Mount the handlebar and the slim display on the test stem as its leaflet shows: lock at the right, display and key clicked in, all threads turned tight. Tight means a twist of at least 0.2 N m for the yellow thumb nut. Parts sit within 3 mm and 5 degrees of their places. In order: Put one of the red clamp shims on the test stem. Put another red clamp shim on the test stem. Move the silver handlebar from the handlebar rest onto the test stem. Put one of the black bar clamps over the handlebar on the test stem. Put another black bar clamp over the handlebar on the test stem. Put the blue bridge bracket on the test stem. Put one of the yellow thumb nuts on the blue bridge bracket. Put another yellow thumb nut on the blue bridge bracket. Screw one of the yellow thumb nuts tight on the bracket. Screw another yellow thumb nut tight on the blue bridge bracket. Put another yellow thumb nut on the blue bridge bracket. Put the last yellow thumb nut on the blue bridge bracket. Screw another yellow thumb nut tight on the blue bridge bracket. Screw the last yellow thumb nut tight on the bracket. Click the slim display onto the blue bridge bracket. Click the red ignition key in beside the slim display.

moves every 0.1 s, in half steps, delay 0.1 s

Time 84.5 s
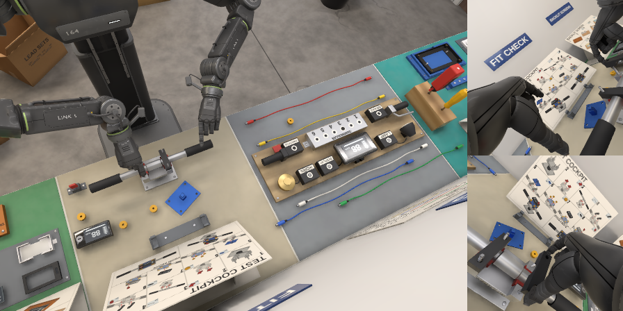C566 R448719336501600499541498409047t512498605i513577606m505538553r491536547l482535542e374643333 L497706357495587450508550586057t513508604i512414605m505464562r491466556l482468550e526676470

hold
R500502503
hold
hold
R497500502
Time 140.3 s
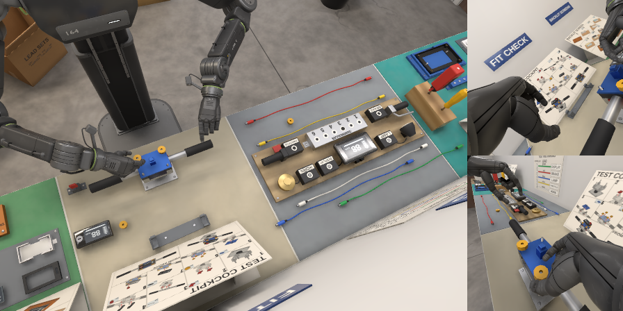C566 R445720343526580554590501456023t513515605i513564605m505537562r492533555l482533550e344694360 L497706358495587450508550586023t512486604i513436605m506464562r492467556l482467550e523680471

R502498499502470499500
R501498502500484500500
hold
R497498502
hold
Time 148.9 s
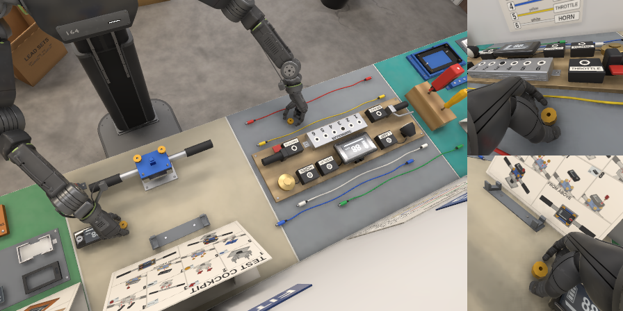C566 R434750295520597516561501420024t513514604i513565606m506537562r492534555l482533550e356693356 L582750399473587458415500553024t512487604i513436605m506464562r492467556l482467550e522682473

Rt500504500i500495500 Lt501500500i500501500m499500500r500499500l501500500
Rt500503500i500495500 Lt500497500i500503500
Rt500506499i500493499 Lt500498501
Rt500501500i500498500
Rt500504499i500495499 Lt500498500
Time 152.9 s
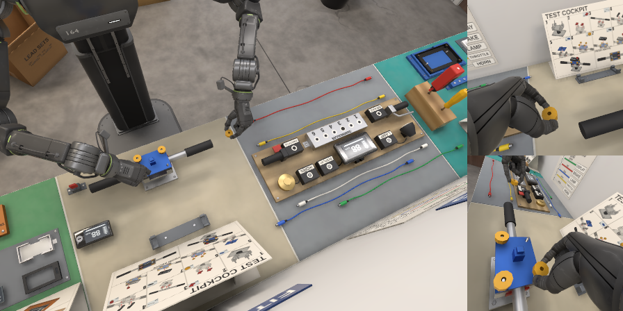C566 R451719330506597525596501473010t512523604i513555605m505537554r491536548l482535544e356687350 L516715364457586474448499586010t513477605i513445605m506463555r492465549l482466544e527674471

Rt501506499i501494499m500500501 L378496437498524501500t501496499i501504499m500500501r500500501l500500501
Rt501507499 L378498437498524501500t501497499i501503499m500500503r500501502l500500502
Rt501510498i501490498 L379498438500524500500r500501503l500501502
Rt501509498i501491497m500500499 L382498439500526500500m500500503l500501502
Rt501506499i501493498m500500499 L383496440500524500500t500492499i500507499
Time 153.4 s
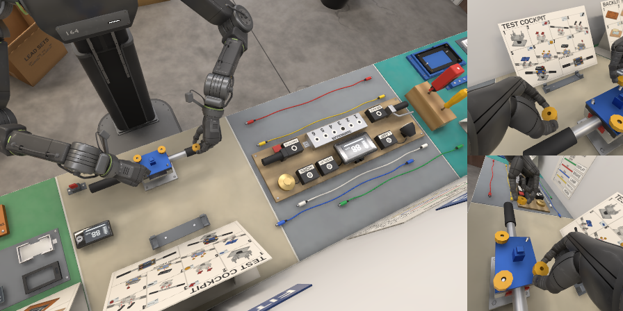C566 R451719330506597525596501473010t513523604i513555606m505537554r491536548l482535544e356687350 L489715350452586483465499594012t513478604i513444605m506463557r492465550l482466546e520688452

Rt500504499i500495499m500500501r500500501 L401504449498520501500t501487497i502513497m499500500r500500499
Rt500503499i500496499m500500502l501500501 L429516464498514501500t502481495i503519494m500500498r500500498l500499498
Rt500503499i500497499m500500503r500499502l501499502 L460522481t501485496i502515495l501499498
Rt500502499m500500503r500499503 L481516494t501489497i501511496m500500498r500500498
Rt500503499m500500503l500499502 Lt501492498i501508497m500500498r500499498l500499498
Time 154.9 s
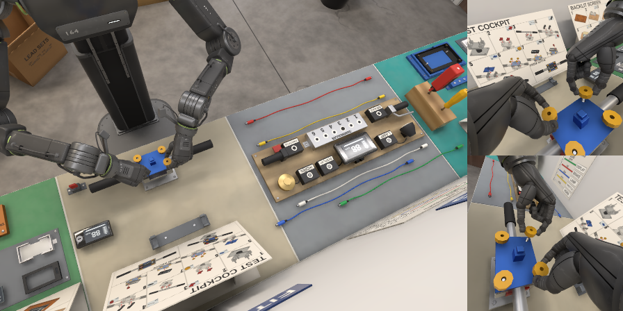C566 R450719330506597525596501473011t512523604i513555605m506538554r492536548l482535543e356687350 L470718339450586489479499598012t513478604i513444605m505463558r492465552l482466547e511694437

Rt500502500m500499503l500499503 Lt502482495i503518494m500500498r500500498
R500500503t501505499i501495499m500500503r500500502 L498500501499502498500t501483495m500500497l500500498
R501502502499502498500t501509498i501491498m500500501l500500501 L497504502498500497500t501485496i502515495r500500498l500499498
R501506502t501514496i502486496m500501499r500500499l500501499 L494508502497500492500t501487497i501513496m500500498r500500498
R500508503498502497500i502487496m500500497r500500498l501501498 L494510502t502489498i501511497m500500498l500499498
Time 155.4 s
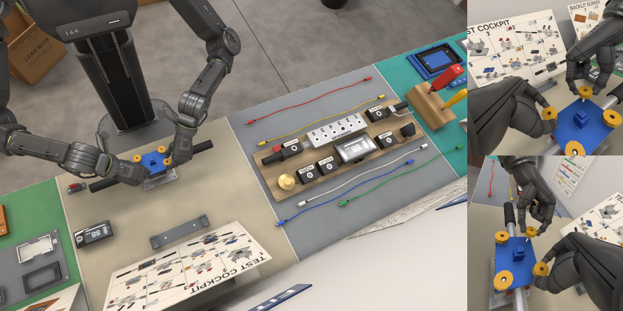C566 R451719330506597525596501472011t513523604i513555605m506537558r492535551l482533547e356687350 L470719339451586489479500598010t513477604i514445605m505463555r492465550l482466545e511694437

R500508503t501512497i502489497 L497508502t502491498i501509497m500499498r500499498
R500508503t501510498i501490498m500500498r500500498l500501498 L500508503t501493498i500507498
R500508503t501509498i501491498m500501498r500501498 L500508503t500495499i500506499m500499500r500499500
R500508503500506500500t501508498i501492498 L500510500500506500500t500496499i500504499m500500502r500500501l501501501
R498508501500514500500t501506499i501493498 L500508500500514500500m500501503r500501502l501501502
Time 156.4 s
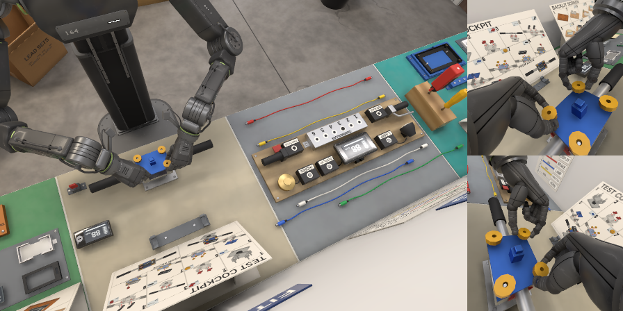C566 R451722330512597522588500453011t512522604i513555605m506537555r492535549l482534544e354690354 L470722339452588498498501600011t514477604i513444605m506464557r492465551l482467546e513692435

R498500501t502509498i501493498 Lt500481494i503520493m500500498r500499498
Rt502514496i502487496m500501500r500500499l500500499 Lt500484495i503517494m500500497l500499498
Rt503520494i503481494m500500498 Lt499486496i502515496r500500498
Rt503521493i503481493r500500498l500500498 Lt499488497i502513497r500499498l500499498
Rt502516496i502485496 Lt499491498i501509498l500500499
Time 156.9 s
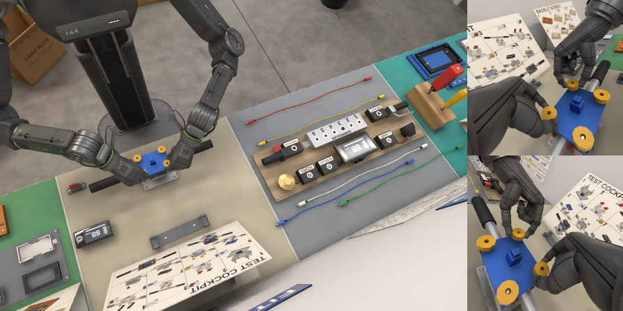C566 R451722331515597521582500442010t512523604i513554605m506537557r492534550l482534546e354692355 L470722339452588504512501599010t514477604i513445605m506463555r492465549l482465544e513690432

R500500503498498501500t501505499i500495499m500500501r500500501l500500501 L500500503498502497500t500497499i501503499r500500501l500500501
R500500503497494502500t500499500i500501500 L500500503497504492500t501500500i500500499m500500501
R498500504492486503500t500498500i500502500 L498500504496508483500t500501500i500499500
R495500503489480505500t500498500i500502500 L496498505496510476500t500502500i500499500
R493498505487476506500t500497500i500502500 L496496508495514472500t500503500i500498500
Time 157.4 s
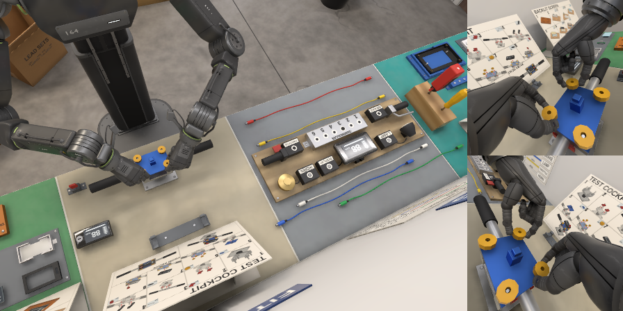C566 R451722331513597519584500445012t512522604i513556605m506537557r492534551l482534546e354692355 L470722339456590504514502599012t514478604i513444605m506463555r492465549l481465545e514690432

R493496505486474508500t500494500i500505500m500500501 L496496508494514470500t499506500i500495500m500500501r500500501l500501501
R492496506486472508500t501488500i500513499m500500503r500500502l500500501 L495496511494514470500t499511500i500488499m500500504l501502502
R490498507486472508500t501484500i500520499m500500504r500499503 L496496512494514470500t499515500i501481499m500500505r500500502l500500502
R487498506486472508500t501484500r500500504l500500501 L498496514494514470500t499516500i500482500m500500505l500500502
R486496505486472508500t500489500i500509500m499500503r500500502l500500501 L499498513493516469500i500490500m500500504r500500502l500500502
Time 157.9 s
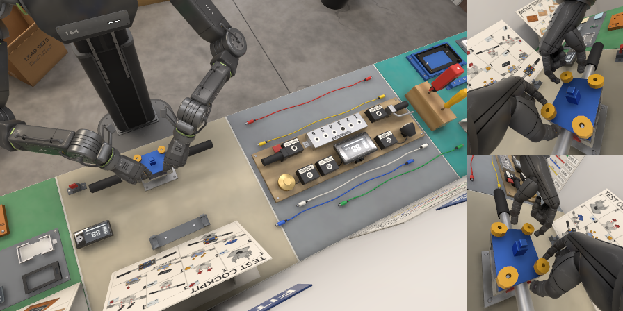C566 R449722331505599511593499463030t513511604i513570605m506537560r492534552l482533547e353689353 L470722341477597504524502597028t513488605i512431605m506464558r492465550l482467546e515688430

R486496508486472508500r500500502l500499503 L500498514493516469500e510486493
R482498505487474506500 L498498518494514470500i500501500r500500502
R475498496491482504500 L493498529496510481500t500501500l500500501
R468498486 L487498538r500500502
R462498490 L492498545l500500501
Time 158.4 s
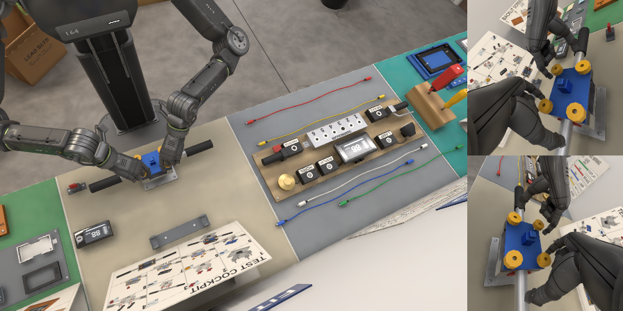C566 R445722331499600501598501481045t513500604i513579605m505537562r492534556l482533550e351686351 L470722344499600500534500594045t513500604i513421605m506464562r492465553l482467548e517686430

R456498499i499498501 L505500545r500501502l501501501
R459498519i499494501 L522500538i500505501
R471498535i501491502 L533498526i499508502
R493500542i503490502 L539498504i498510502
R519500538 L536500482i495510501
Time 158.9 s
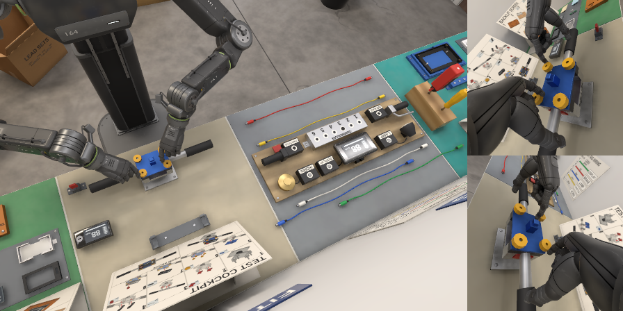C566 R437722331499600500598501482046t513500604i510580605m505537562r492534556l482533550e343685352 L471722352500600500536500593048t512500605i517416605m506464562r492466555l482468550e520685437

R538502520i501500500 L525502463i494506500
R546502502i500503500 L501502456
R536500482 L478500464i497496499
R523500470i498510499 L462500477i498491499
R501498463i497509498 L458500500i500487499
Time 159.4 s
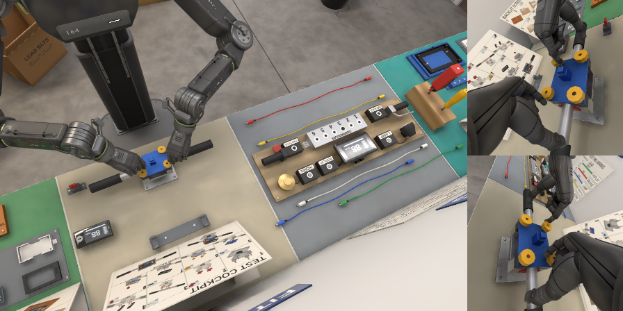C566 R444722335498600500599502483042t512500604i514573606m505537562r492534556l482533550e348687352 L475722346500600500535500594039t512500605i511433606m506464562r492466555l482468550e519684433

R479498466 L456498521i500486499
R460496484i499500500 L470496541i502494499
R455496502i501498500 L494496548i503500500
R463498521i501495501 L520498540500500500500i503503501
R477500533i502494501 L536500524i502507502
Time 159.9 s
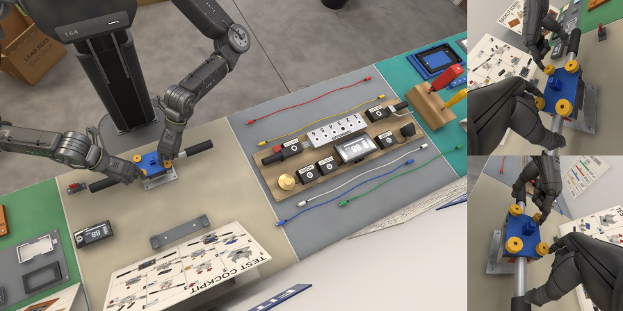C566 R440722329499600500598501482048t513500604i511584604m505537562r492534556l482533550e346685351 L469722349500600500535500594049t513500604i512413603m506464562r492466555l482468550e518686434

R496500539i503494502 L540500501i499509502
R518500536i504497501 L536500482i497511502
R536502521i501500500 L525502466i493512502
R547502504i500501500 L512504455i489511501
R542502483i499502500e537498486 L497506458i486509501
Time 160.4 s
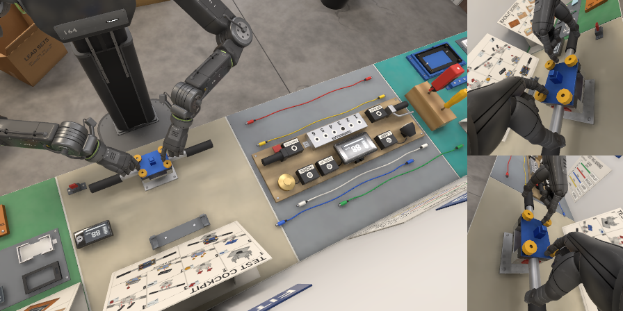C566 R439722336499600500598501482044t513500604i514577606m505537562r492534556l482533550e345686353 L473721350499600500538500593046t512500605i525419605m506464562r492466555l482468550e520684436

R532502468i499506499 L488506469i485505500
R510502459i498507499 L486506490i485501499
R490502458i497507499 L486504512i488504499
R468500476 L494502533i492507499
R455496502i497498500 L505498545
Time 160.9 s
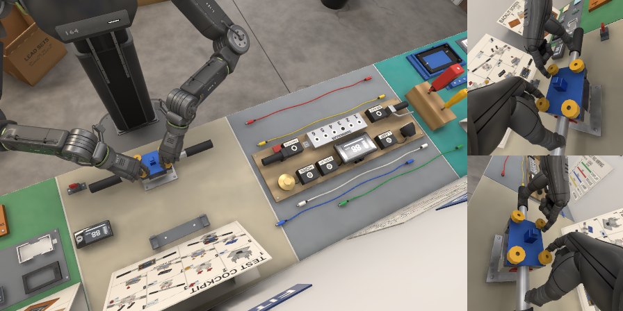C566 R444723330498600501599502483047t512500604i514582605m505537562r492534556l482533550e350685350 L470722346499600500536500593045t512500605i510420605m506464562r492466555l482468550e517686431

R458494524i499497500 L521498544
R472496537 L536498531i498516502
R499498540i502495501 L545500508i498520503
R522500536 L546500482i496521502
R540502519 L534502462i493519501
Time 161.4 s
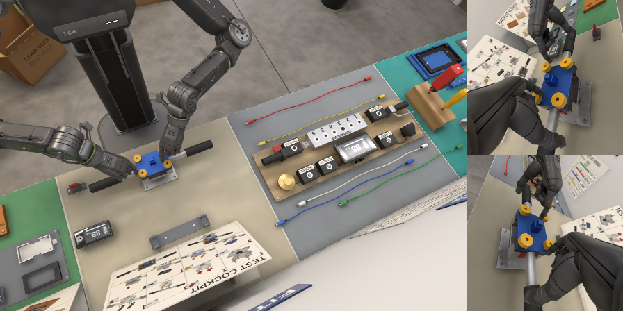C566 R436722333499600500598501482045t513500604i512579605m505537562r492534556l482533550e342685352 L471722352499600500537500593048t512500605i516415604m506464562r492466555l482468550e520685437

R546502500i501500500 L505504455i498502500
R536500482i501507499 L476500466i501492500
R525500470i499510499 L464498479i501489500
R512500475i497510499 L464498491i502485499
R501498484 Li503488499
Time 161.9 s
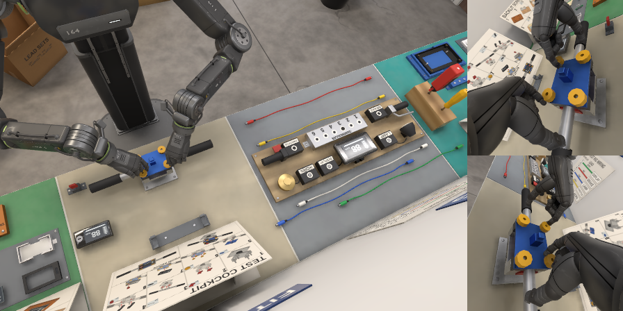C566 R445722334498600500599502483044t512500604i515577605m505537562r492534556l482533550e350686351 L475723345500600500534500594041t512500605i510429606m506464562r492466555l482468550e518685432

Ri499500500 Li504493499
Ri500497500 Li501499500
Li500503500
Ri501497500
Ri501497501 Li499503500
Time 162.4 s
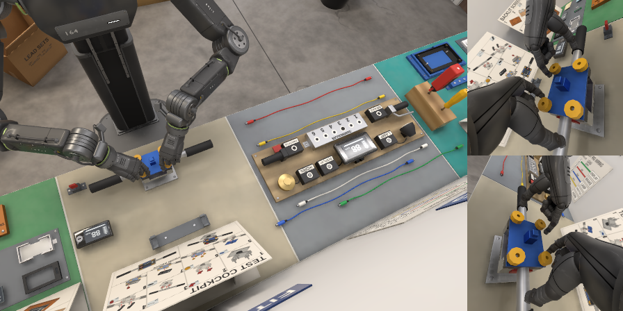C566 R445722332499600500598501482046t513500604i512581605m505537562r492534556l482533550e350686351 L471722344500600500535500594046t513500604i513419605m506464562r492466555l482468550e516686430

R492498496i501497501 L493498507
R484498487 L485498520
R470498485 L487498534
R458498493 L498498543
R456498511i500494501 L514498541i500504501
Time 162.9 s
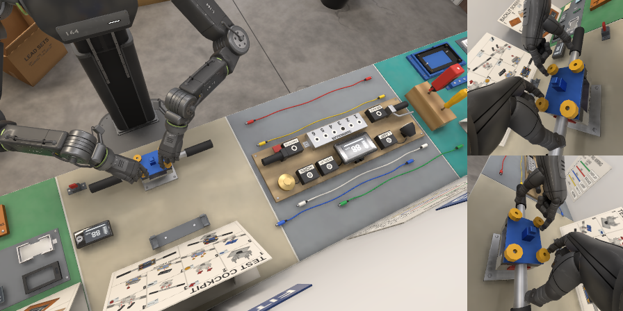C566 R443722330499600500598501482047t513500604i513582605m505537562r492534556l482533550e349685351 L469722347500600500535500594046t513500604i512418604m506464562r492466555l482468550e517686432

R463498528i500491501 L527498532i500508502e523482530
R483498539i502490501 L537500515i498510502
R507500541i502494501 L540500491i498511502
R529500528i501501500 L531502471i496508501
R541502510i500504500 L512502458i497501500
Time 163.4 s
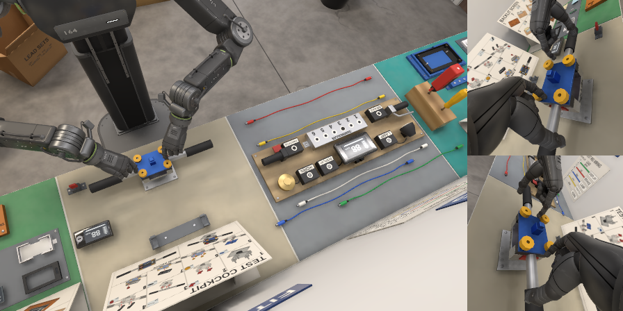C566 R437722334499600500598501482043t512500604i513574605m505537562r492534556l482533550e343685352 L473722352500600500536500593043t512500605i515425606m506464562r492466555l482468550e520684437

R540502491 L487500460i497497499
R530500477i499509499 L468498471i497492499
R513500466i498510499 L458498488i499487499
R491498462i497508498 L455498509i500483498
R469498473i498504499 L457498530i501484498
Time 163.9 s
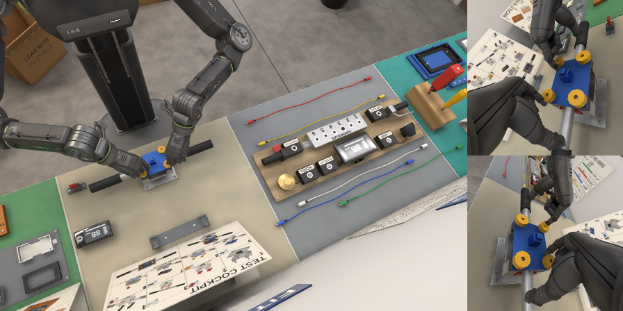C566 R446723333498600500599502483045t512500604i514578605m505537562r492534556l482533550e350686351 L475723345500600500534500594039t512500605i510432606m506464562r492466555l482468550e518684432

R453496492i500499500 L479496546i503495499
R456496514i501497501 L508496546i503500500
R469498529 L532500532i502503501
R488500535i503493502 L540502511i500506501
R509500538i503495501 L539500490i499509502
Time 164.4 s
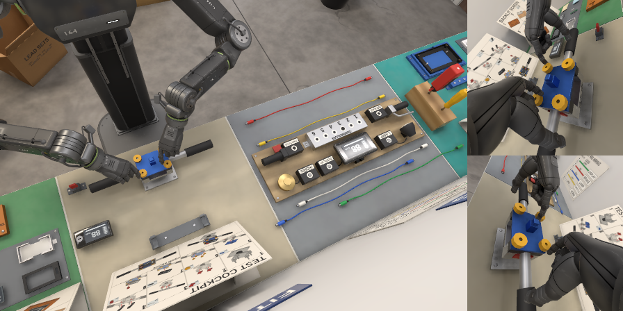C566 R437722331499600500598501482046t513500604i510581605m505537562r492534556l482533550e343684352 L470722351500600500535500594050t513500604i515412603m506464562r492466555l482468550e519685436

R528500529 L529500472i495512502
R544502514i500501500 L517502459i491513502
R546502492 L504504456i487512501
R539502475i499504499 L491504462i485508500
R521502464i498508499 L486504480i485506500
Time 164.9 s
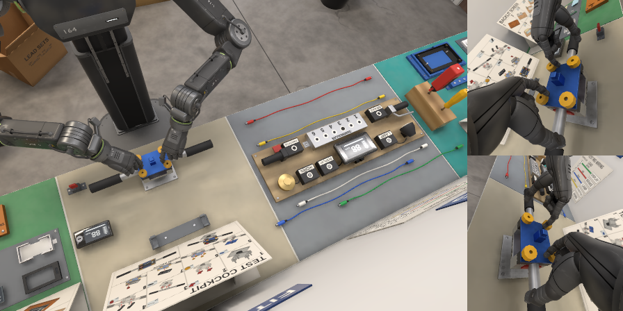C566 R441722336499600500598501482042t513500604i514572606m505537562r492534556l482533550e347686352 L472722348499600500538500593044t512500605i524422606m506464562r492466555l482468550e519684433

R500502458i498509498 L483504504i488508500
R475500468i495505499 L485502527i492509500
R457496491 L495500545i496509500
R456494514i499498500 L510498546i498511501
R465496530i500496501 L529498538
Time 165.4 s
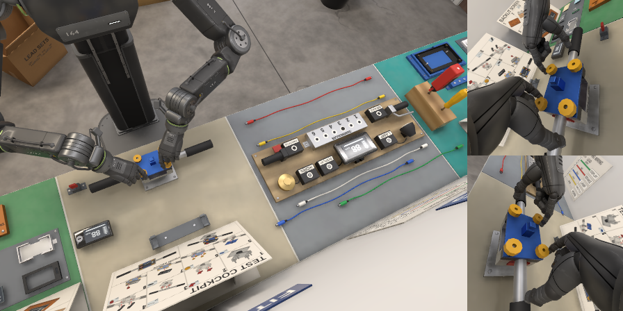C566 R441723329499600500598501483047t513500604i512583604m505537562r492534556l482533550e347685351 L469723347500600500535500594048t513500604i509415603m506464562r492466555l482468550e518686433

R486498539i502493501 L541498517i499519503
R511498541i502494501 L547500494i497519502
R531500527i501498500 L539502473i494519501
R545502508 L515504458i498502500
R540502491i500504500 L484500460i501492500
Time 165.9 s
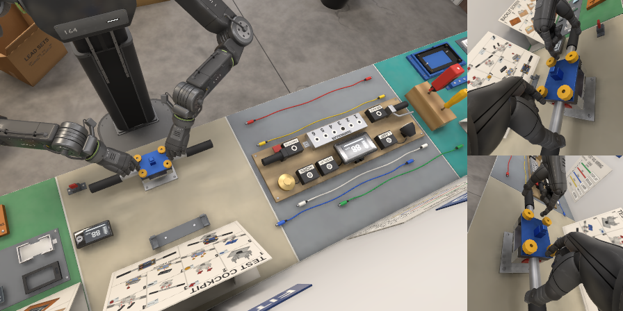C566 R439722336499600500598501482043t513500604i512574605m505537562r492534556l482533550e344686353 L475723350500600500536500593039t512500605i511432606m506464562r492466555l482468550e520684437

R530502477i499510499 L468498471i501489499
R513500466i498511499 L459498490i502487499
R491498462i497509499 L456498511i503487499
R469498473 L467498530i504492499
R457496491i500499500 L488498545
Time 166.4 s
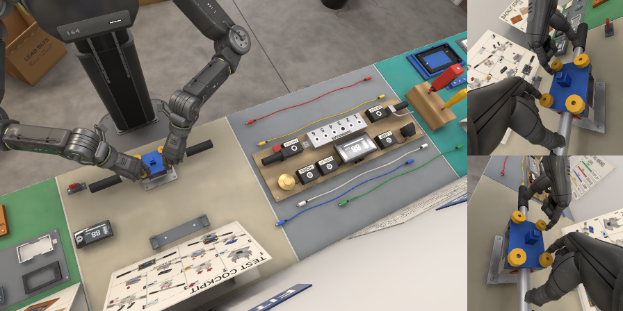C566 R445723331498600501598502483046t512500604i512581605m505537562r492534556l482533550e350686351 L471723345500600500534500594046t512500605i511419605m506464562r492466555l482468550e517686431

R459496511i501496500 L512498545i502500500
R468498527i501491501 L530498533i500502500
R485500537i503490502 L536500514i499506501
R506500540i504493502 L536500492i496508501
R527500532 L529500472i493510502
